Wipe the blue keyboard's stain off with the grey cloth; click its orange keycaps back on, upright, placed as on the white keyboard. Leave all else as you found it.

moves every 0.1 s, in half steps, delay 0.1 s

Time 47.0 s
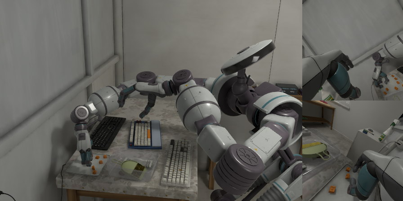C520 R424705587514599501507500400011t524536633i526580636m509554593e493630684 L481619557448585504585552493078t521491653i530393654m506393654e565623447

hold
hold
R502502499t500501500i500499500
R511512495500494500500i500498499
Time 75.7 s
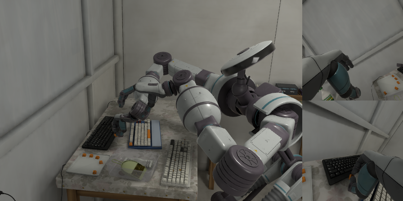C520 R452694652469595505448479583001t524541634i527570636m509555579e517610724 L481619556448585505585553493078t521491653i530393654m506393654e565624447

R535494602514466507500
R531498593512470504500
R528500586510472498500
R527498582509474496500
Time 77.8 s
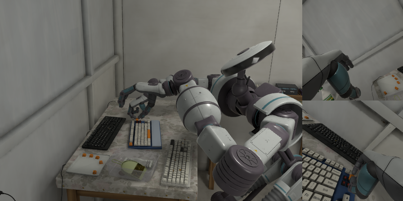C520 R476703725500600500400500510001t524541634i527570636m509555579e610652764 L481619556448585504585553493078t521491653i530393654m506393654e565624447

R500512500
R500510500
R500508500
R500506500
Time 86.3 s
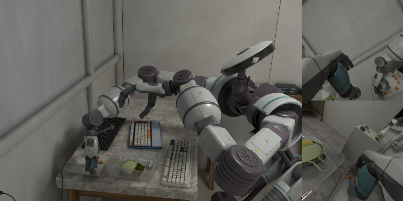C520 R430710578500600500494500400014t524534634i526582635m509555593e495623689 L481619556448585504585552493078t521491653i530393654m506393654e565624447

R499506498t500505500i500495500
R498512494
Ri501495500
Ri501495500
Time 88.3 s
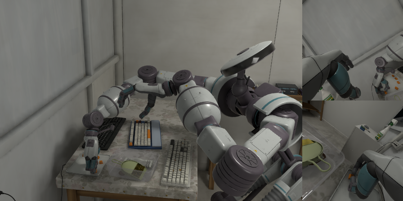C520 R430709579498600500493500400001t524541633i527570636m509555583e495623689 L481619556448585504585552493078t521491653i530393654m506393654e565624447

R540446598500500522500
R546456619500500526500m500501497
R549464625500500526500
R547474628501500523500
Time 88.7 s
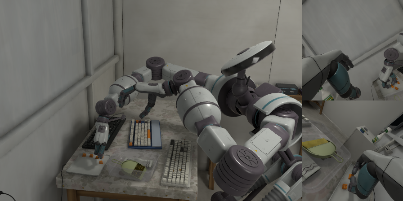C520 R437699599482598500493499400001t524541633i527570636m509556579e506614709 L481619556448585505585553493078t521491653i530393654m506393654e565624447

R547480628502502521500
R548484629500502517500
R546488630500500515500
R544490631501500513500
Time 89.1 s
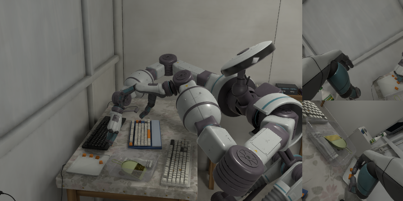C520 R446694624468595500493498400001t524541633i527570636m509556578e526614734 L481619556448585505585553493078t521491653i530393654m506393654e565624447

R544494631501500508500
R544494629
R543496632
R543498632500502496500
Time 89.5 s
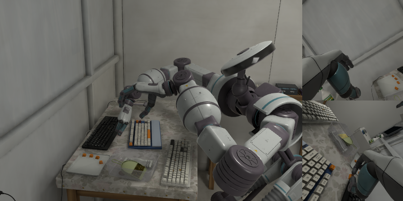C520 R455693650462593500493497400001t524541633i527570636m509556578e551623752 L481619556448585504585553493078t521491653i530393654m506393654e565624447

R541502632501502491500
R539504633501502487500
R539504633501500482500e578538522
R538506631502500478500e564530515
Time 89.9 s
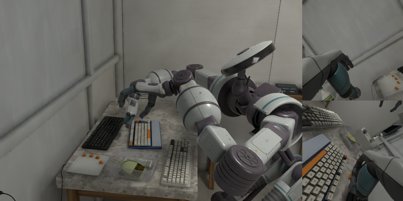C520 R464693676467594500492497400001t524541633i527570636m509556578e573635761 L481619556448585504585553493078t521491653i530393654m506393654e565624447

R536508632501502476500e554524511
R536512632500502474500e542520507
R536518632501500471500e530510505
R534526626501500470500e514500503
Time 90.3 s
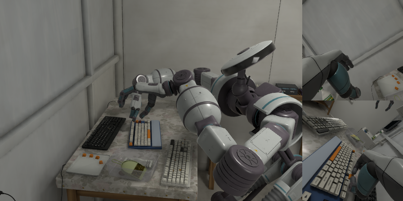C520 R473695702482598499491498400001t524541633i527570636m509556578e586641764 L481619556448585504585553493078t521491653i530393654m506393654e565624447

R529530614501500471500
R520534582502500478500
R512532551503500486500
R505520522
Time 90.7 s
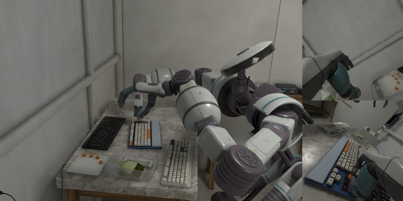C520 R479702722498600499491499400001t524541633i527570636m509556578e588642764 L481619556448585504585553493078t521491653i530393654m506393654e565624447

R501506508
hold
hold
hold
R499504498
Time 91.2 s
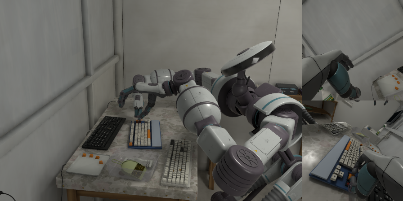C520 R480703724499600500491500400001t524541633i527570636m509556578e588641764 L481619556448585504585553493078t521491653i530393654m506393654e565624447

R497508499
R499512498
R500512500
R500510500
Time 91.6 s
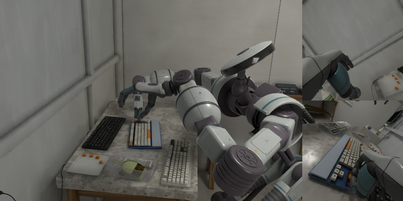C520 R480705723500600500491500400001t524541633i527570636m509556578e587641764 L481619556448585504585552493078t521491653i530393654m506393654e565624447

R500508500
hold
R500504500
Rt500502500i500498500
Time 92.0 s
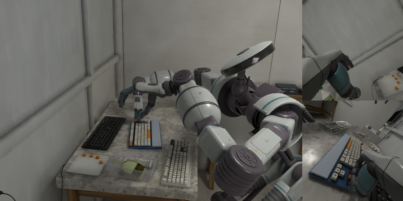C520 R480707723500600500491500400000t525546631i528566634m509556578e587641764 L481619556448585504585552493078t521491653i530393654m506393654e565624447

Rt499498502i499501502m500498515
Rt499502502i500499502
Rt499503501
R500500500t500505500
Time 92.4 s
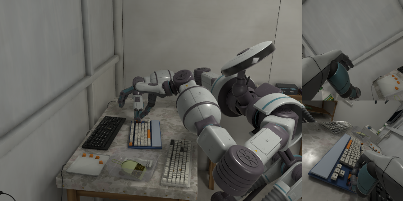C520 R480707723499600500491500400000t524547633i528565635m509553591e587641764 L481619556448585504585553493078t521491653i530393654m506393654e565624447

Rt500501500i500501500
Rt500499500i499502500
Rt500495500i499507500
R500502500t500491500i498511501
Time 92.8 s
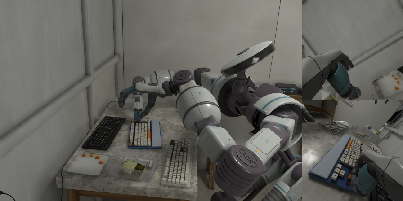C520 R480706723499600500491500400000t524548633i528566635m509554593e587641764 L481619556448585504585552493078t521491653i530393654m506393654e565624447

Ri498511501
Rt500493500i499507500
Rt500495501
Rt500497500
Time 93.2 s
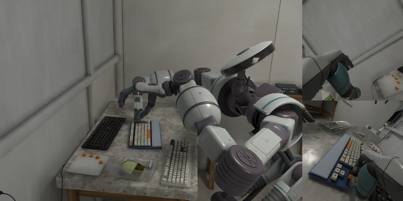C520 R480707723500600500491500400007t524539633i526578636m509554593e587641764 L481619556448585504585552493078t521491653i530393654m506393654e565624447

Rt500499500
Rt500501500
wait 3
R500496500
R499494503
R499494503
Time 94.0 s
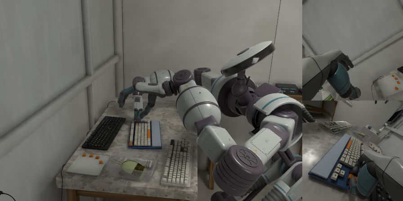C520 R480707723499600500491500400008t524538634i526578635m509554593e587641764 L481619556448585504585552493078t521491653i530393654m506393654e565624447

R500496500
hold
R500500500
hold
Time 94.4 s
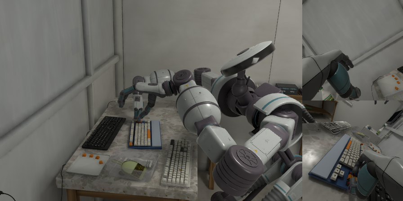C520 R480706724499600500491500400008t524538634i526578635m509554593e587641764 L481619556448585504585552493078t521491653i530393654m506393654e565624447

Rt500502500i500498500
Rt500505500i501495500
R500498500499500498500
Rt500504500i501495500
Rt500503500i500495500
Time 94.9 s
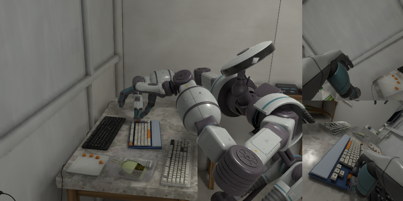C520 R480705724500600500491500400001t524542634i527574635m509554593e587641764 L481619556448585504585553493078t521491653i530393654m506393654e565624447

Rt500503500i500495500
Rt500503500i500495500
Rt500504500i501495500
R500506500t500504499
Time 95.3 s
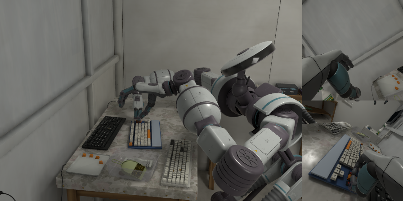C520 R480705724500600500491500400000t524546634i527568636m509554593e587641764 L481619556448585504585552493078t521491653i530393654m506393654e565624447

R500510500t500505499
R500514500t500501499
R500516500t501504498i501496498m500500497
R501518502t500502498i500497499m500499496
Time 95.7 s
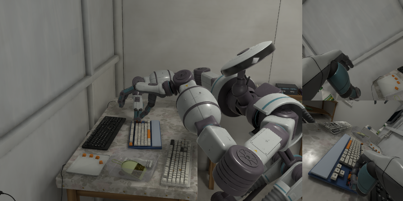C520 R479707723500600500491500400000t524548633i528565635m509554593e587641764 L481619556448585504585553493078t521491653i530393654m506393654e565624447

R501520502t501508496i501492496
R502522504t502513494i502488494m500500496
R499522503t503515493i503487493m500500496
R500524504m500500496
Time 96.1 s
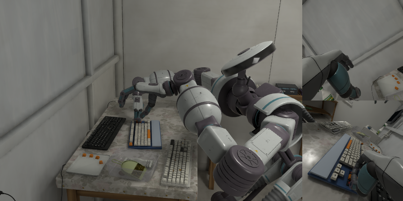C520 R479707723500600500491500400000t524549631i528564633m509554588e586641764 L482619556448585504585553493078t521491653i530393654m506393654e565624447

Rm500500496
Rm500500496
Rm500500496
Rm500500497
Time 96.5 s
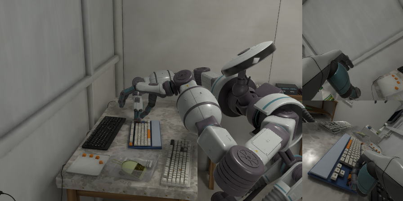C520 R479707723500600500491500400000t524549631i528564633m509554583e586641764 L482619556448585504585553493078t521491653i530393654m506393654e565624447

R496504502
R496494495501500502500t503510495i502491496m500501500
R491480484500502506500t501498499i499504500m500500506
R484462455502504514500t500487502i498515501m500500508
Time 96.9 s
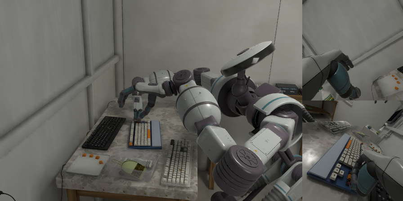C520 R479707723500600500491500400000t524550632i530563634m509554581e586641764 L481619556448585504585552493078t521491653i530393654m506393654e565624447

R470448421502506525500t500485501i496516501m500500508
R460450395504508531500i497514502m499501507
R453460383503510533500t500494500
R449472378502510532500e472484496
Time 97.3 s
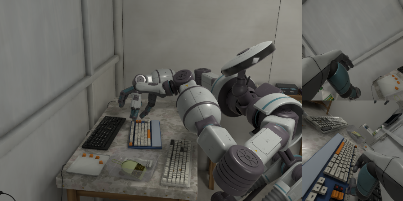C520 R472698707483599503486501401011t524535633i526580635m509554591e587642764 L481619556448585504585553493078t521491653i530393654m506393654e565624447

R448480377499508529500m500500501e459470495
R447486375498508522500
R447490375497508519500
R443494374496510512500
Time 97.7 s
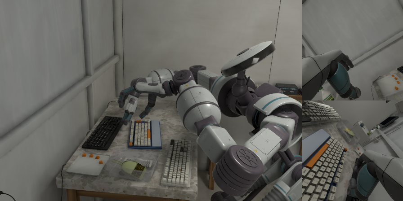C520 R460694683468594506479499402014t524534633i526582636m508554593e578637763 L481619556448585504585552493078t521491653i530393654m506393654e565624447

R443498374496510506500
R441502375496510500500
R440506378493508492500
R438512378492508486500
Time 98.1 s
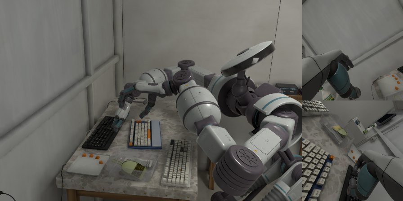C520 R448693658466594506473496404014t524534633i526582636m508554593e558627756 L481619556448585504585552493078t521491653i530393654m506393654e565624447

R438516378494510479500
R437522377494510474500
R436528379493510473500e374476391
R439540387494510470500
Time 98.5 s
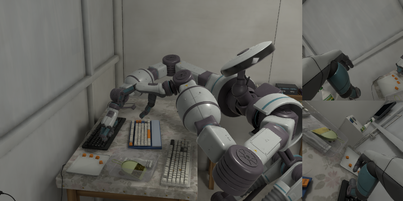C520 R437696634481598503466496406014t524534633i526582636m508554593e532616739 L481619556448585504585552493078t521491653i530393654m506393654e565624447

R443552398494508470500
R458556424495506478500
R476554456497504488500
R491536482
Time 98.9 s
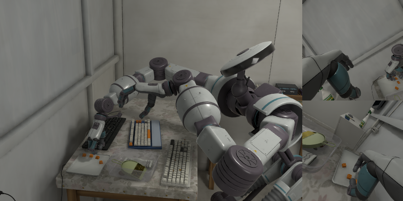C520 R428706615499600501461500408014t524534633i526582636m508554593e512617718 L481619556448585504585552493078t521491653i530393654m506393654e565624447

hold
hold
hold
hold
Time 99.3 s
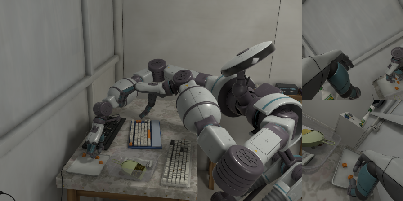C520 R427709614500600500461500408014t524534633i526582636m508554593e509619715 L481619556448585504585553493078t521491653i530393654m506393654e565624447

R499510498t500502500i500497500e498498496
R498516496t500505500i501495500e494496490
Ri501495500e494498491
R502510499i501495500
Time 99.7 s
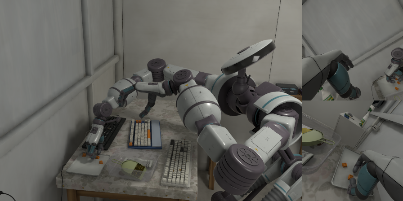C520 R427711613500600500460500408009t524537633i526579636m508554593e509618714 L481619556448585504585553493078t521491653i530393654m506393654e566623447

Ri500495500
Rt500501500i500495500
Rt500502500i501495500
Rt500503500i501495500
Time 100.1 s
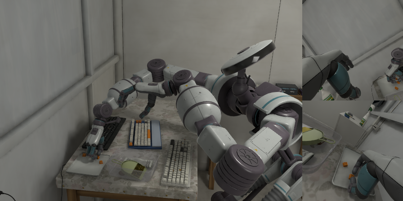C520 R427712613500600500461500408004t524540633i527573636m508554593e509618714 L481619556448585504585552493078t521491653i530393654m506393654e566623447

Rt500504500i501495500
Rt500504500i500495500
Rt500502499i500498498
Rt500504498i500496497m500500496
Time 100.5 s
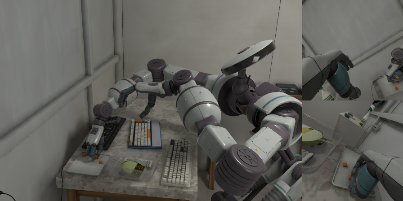C520 R427711613500600500461500408001t524541634i527570637m508554593e509618714 L481619556448585504585553493078t521491653i530393654m506393654e566623447

Rt501504497
Rm500500496
Rm500500496
R503488507500504500500m500500496
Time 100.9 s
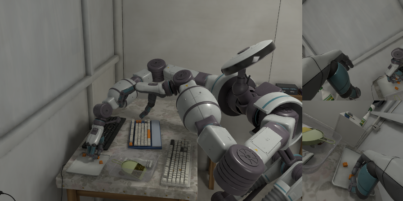C520 R427712613500600500461500408001t524541633i527570636m508554589e509618714 L481619556448585504585552493078t521491653i530393654m506393654e566623447

R509466518500506504500
R520446544501514513500m500500496
R536440574502522521500
R550446596502530525500m500500496e596460599
